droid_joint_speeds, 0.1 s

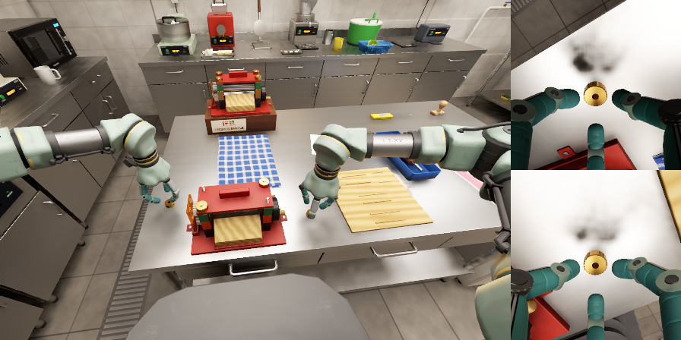R joints 90 48 -103 114 -124 93 9, 447 -233 50, 0 0 -100, -87 -50 1, 37, tips 0 -27 146, 23 13 146, -23 14 146. L joints 94 37 -110 88 -111 86 26, 547 228 50, 0 0 -100, 100 2 0, 38, tips 0 27 147, 23 -14 146, -23 -13 147. Torso joints 383. Base. Head -7 45. Camera 108 -10 571, 70 -9 -71, -12 -99 0

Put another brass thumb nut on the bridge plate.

[-0.19, -0.05, -0.03, -0.08, -0.11, -0.15, 0.07, 0.74, 0.000, 0.000, 0.000, 0.000, 0.000, 0.000, 0.000, 0.000, 0.000, -0.19, -0.04, 0.00, -0.07, -0.07, -0.15, 0.07, 0.74, 0.000, 0.000, 0.000, 0.000, 0.000, 0.000, 0.000, 0.000, 0.000, 0.000, 0.000, 0.000, 0.00, 0.00, 0.00]
